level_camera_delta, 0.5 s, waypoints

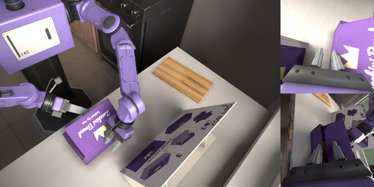R -177 708 381, 87 49 -1, 44 -78 -45, 35. L -58 741 261, -33 88 -33, -70 0 71, 30. Base. Camera 828, 6 83 56, 100 -7 0

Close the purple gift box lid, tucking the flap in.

R496529504501500502499 L500501500500500500501 B500500501
